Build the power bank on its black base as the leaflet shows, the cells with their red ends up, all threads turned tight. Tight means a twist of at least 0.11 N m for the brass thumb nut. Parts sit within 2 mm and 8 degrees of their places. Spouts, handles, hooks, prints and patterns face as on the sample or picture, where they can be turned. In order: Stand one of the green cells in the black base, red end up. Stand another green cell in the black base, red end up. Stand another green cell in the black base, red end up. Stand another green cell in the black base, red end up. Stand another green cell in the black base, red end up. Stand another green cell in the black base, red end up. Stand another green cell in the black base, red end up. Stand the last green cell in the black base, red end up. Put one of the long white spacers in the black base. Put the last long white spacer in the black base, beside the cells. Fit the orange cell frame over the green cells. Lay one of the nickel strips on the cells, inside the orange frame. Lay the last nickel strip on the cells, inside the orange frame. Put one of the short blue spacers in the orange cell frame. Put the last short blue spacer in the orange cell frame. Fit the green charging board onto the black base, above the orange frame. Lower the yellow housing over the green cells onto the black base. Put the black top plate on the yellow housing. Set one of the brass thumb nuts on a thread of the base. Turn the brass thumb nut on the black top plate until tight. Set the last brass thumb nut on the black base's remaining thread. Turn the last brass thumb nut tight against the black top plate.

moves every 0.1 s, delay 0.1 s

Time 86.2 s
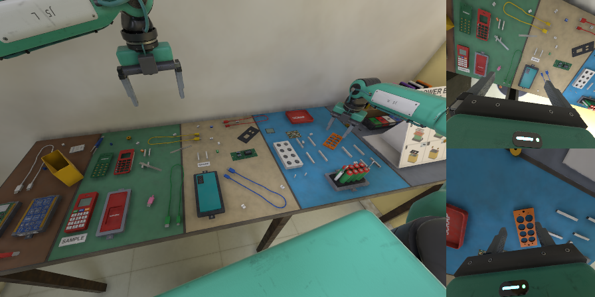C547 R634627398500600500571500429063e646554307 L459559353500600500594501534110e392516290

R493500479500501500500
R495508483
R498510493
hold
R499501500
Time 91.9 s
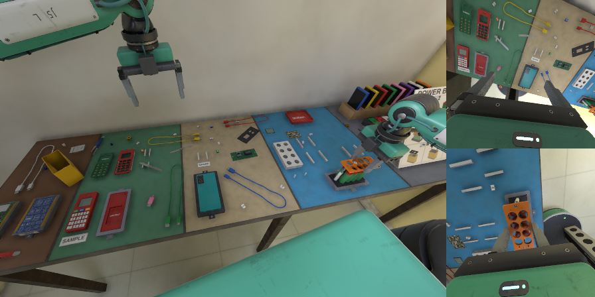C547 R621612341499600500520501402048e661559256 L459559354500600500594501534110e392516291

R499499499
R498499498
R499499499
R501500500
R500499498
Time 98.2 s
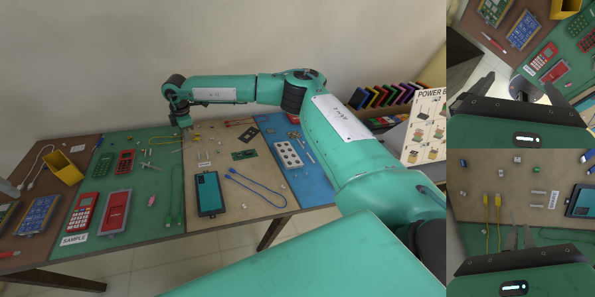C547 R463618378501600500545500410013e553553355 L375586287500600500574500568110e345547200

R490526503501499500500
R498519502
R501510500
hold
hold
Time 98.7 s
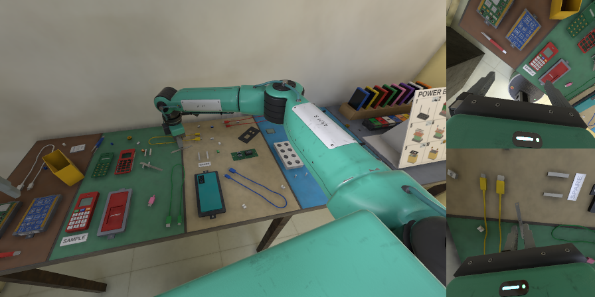C547 R457630380501600501546500411013e545560353 L375586287500600500574500568110e345547200

hold
hold
hold
R503499500 L502498499
R504499500 L503497499
hold
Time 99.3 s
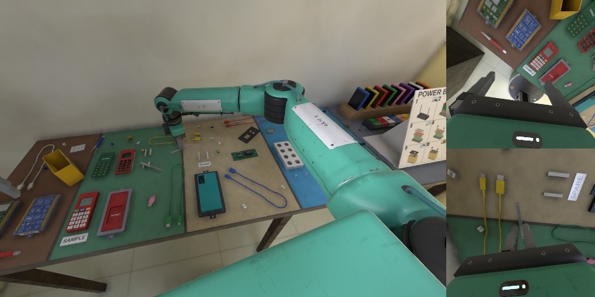C547 R457630380501600501546501411013e545560353 L375586286500600500574500568110e345547200

hold
hold
R501507500499500501500
R502515500
R502515500499500501500
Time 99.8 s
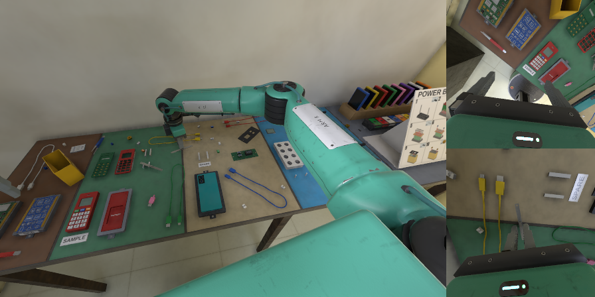C547 R457632380500600500546500411013e546560354 L375585287500600500574500568110e345547200

R502509500
R501503500
hold
R501499499
R501499499500500500497
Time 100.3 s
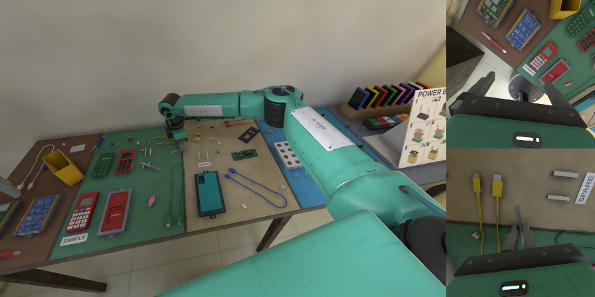C547 R457636381499600500546500411013e546563353 L375585287500600500574500568110e345547200

hold
R501499499500500500497
hold
hold
R501500500
R501501500500500501497
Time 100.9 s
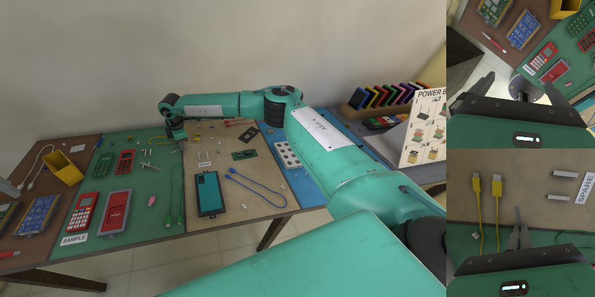C547 R457636380499600500546500411005e546563353 L375585287500600500574500568110e345547200

hold
hold
R502501499500500500505
hold
hold
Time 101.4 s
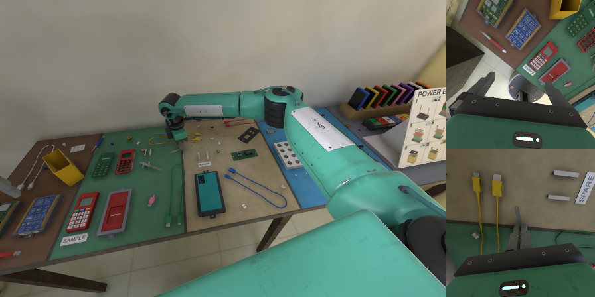C547 R457636381499600500546500411004e546563353 L375585287500600500574500568110e345547200

hold
hold
R502490499
R502477499
R504462499e503478502
R511455496500501500500 Le500497501
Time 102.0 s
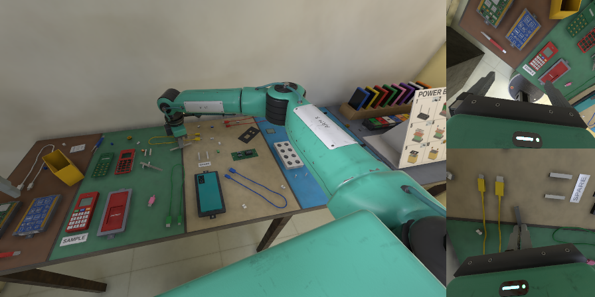C547 R458630380499600500546500411004e547561353 L375585286500600500574500568110e345547200

R527463492500502500500
R543477488500502500500
R553489487499502500500
R555492486499503500500
R555495485499503499500
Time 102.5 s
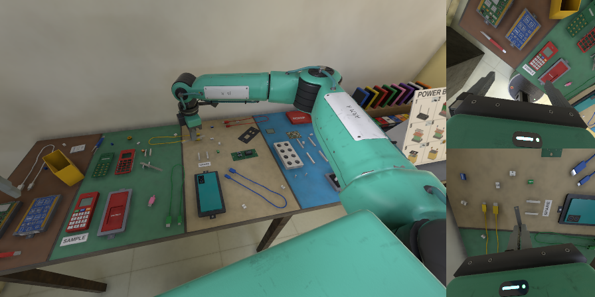C547 R476616376498600500543501410004e565551355 L375586287500600500574499568110e345546200

R554495485500502499500
R554495485500502500500
R555495485499503500500
R555495485499503500500
R555494485499503499500
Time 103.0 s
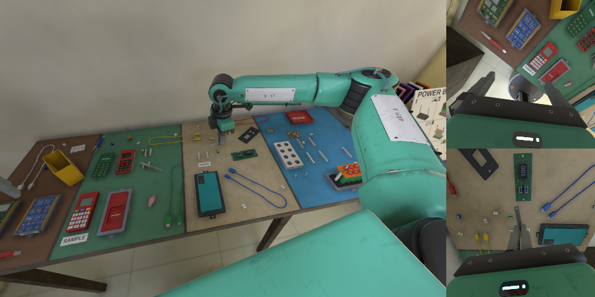C547 R505613368499600500538500408004e594550350 L375586287501600500574499568110e345546200

R555494486500502499500
R554495486500502500500e549498472
R554495485500503500500e547498469
R554495485499503500500e545501466
R554495486499502499500e542502464
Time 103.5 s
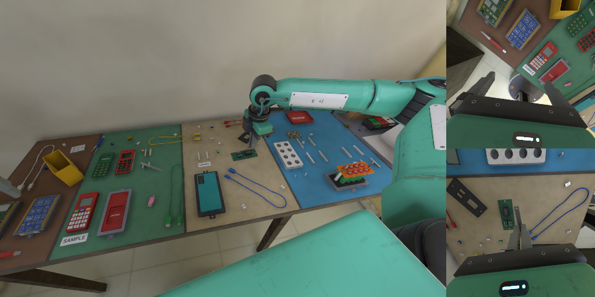C547 R533610361499600500534501406004e621549335 L375586287500600500574499568110e345547200

R553495486500502499500e542502460
R553494485500503500500
R553494485500503500500
R553495485500503500500
R553495486
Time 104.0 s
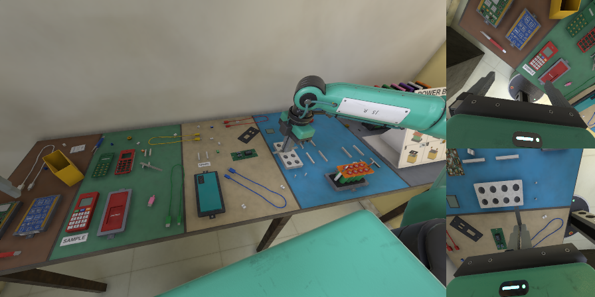C547 R562608354499600500530501404004e643551312 L375586287500600500574500568110e344546200

R553495486499502499500
R553494485499503499500
R552494486500503500500
R553494486500503500500
R553495486500503499500e511510451
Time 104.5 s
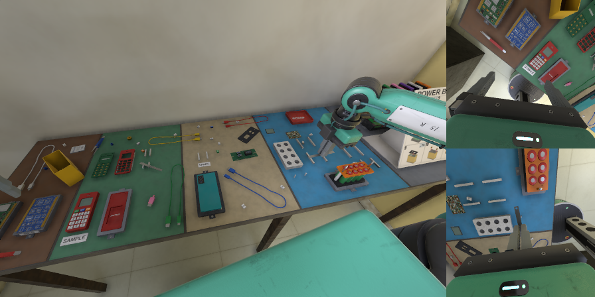C547 R591605347498600500525500403004e657555284 L375586287500600500574500568110e344546201

R553495486500502499500e508511454
R552495486500502500500e505510456
R550498486500503500500e502507461
R537512490e501505470
R522527494500501499500
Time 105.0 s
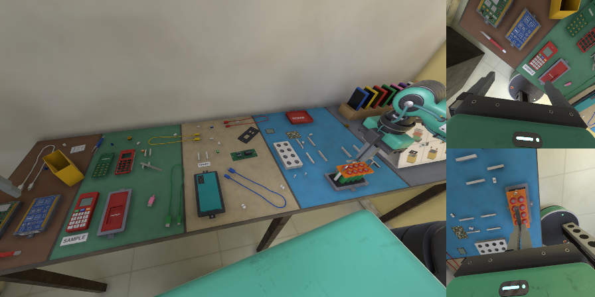C547 R618604340498600500520501402004e661560259 L375586287500600500574500568110e344547201

R509528497
R502520499
R500510499
hold
hold
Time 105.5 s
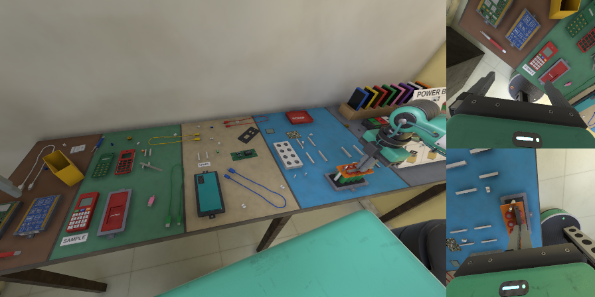C547 R622615339499600500520500402004e661560254 L375586287500600500574500568110e344546201

hold
hold
hold
R499499499
R498499499
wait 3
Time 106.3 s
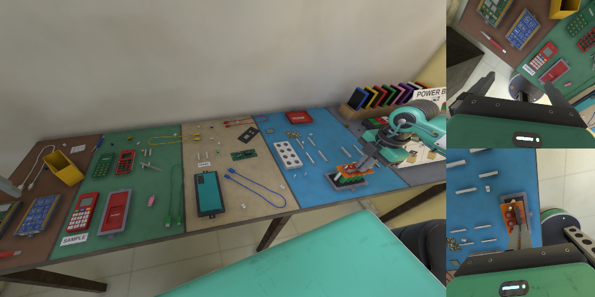C547 R622615339499600500520500402004e661559254 L375586287500600500574500568110e344546201

R500502499
R499504499
R499505499
R500504499
hold
hold
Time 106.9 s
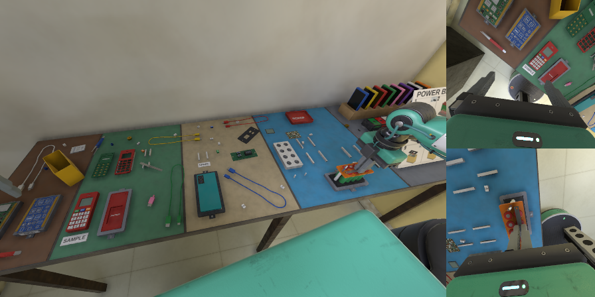C547 R622617339499600500520500402004e661559254 L375586287500600500574500568110e344546201

hold
R500499499501500500510
R500499499501500500507
hold
hold
R500493499
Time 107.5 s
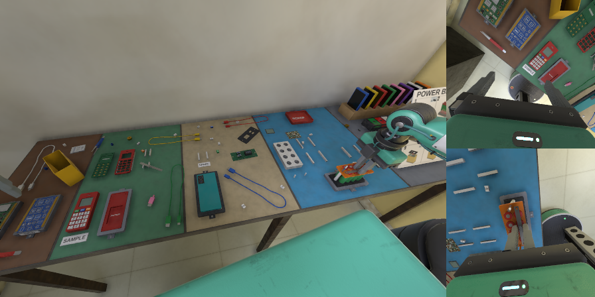C547 R622617339499600501520501402011e661559254 L375586287500600500574500568110e344546201

R500483499e500505500
R493475499500501500500
R480471500500502500500
R465478502499503501500
R453491504499503501500
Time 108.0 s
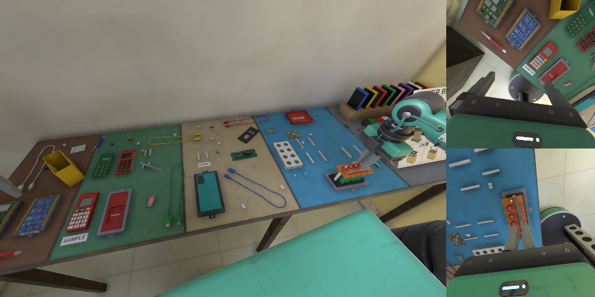C547 R618608339499600501519501402011e661560256 L375586287500600500574500568110e344546201

R447501504500504501503
R446504503500504501500
R446503503500504501500
R446503504500504501500
R446503504500504502500
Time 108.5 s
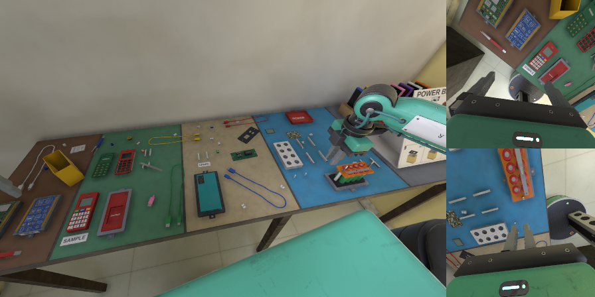C547 R590607341498600500512500401014e659556277 L375586287500600500574500568110e344546201

R446503504500504502500
R446503503500504501500
R446503504500504501500e472493554
R446503504500504502500e468491553 Le500498500
R446503504500504502500e464490551
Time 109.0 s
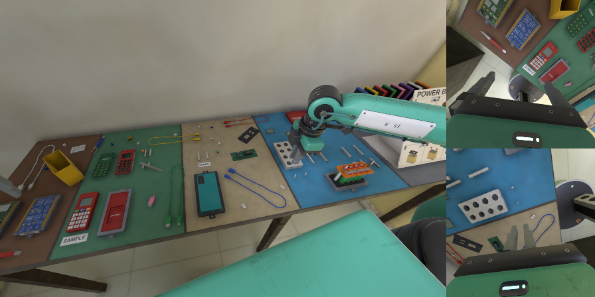C547 R561609344496600500504500400014e648553305 L375586287500600500574500568110e344546201

R446503504500504501500e461495550
R446503504500504501500e458497547
R447504504500504501500e456496543
R447503504500504502500
R446502504500504502500
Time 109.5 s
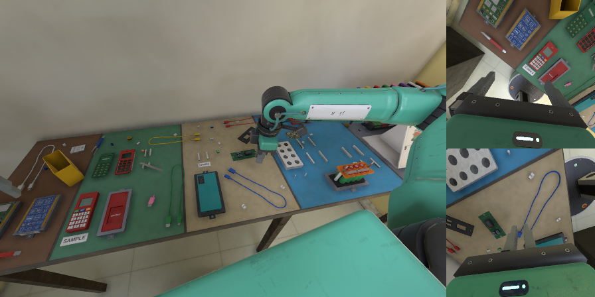C547 R531611346494600500496499400014e626549331 L375586287500600500574500568110e345546200

R446503504500504501500
R446504505500504501500
R446503505500504502500e449498524
R447503504500504502500
R447503504500504501500
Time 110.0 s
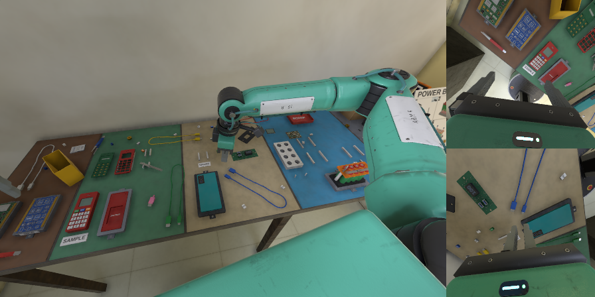C547 R501613349492600499489498401014e599549348 L375586287500600500574500568110e345546200

R446503504500504502500
R447503504500504502500
R447503505500504502500
R447503505500504501500
R447503505500504501500
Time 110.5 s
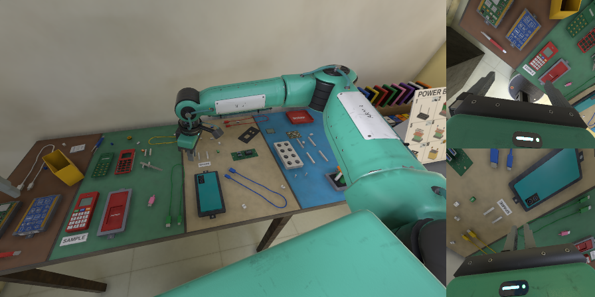C547 R472615351490600499481497402014e570550355 L375585287500600500574500568110e345546200

R447503504500504502500e448504499
R447503505500504502500e448503495 Le500499503
R447503505500504502500
R452510504500504501500
R461517504500503501500
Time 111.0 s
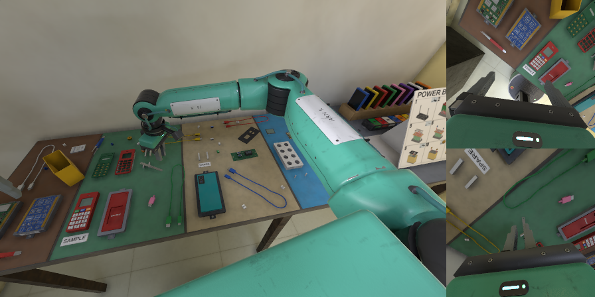C547 R443618353489599499474496404014e542553353 L375586287500600500574500568110e345546200

R476524503500502501500
R491522502
R500514501
R502505500
hold
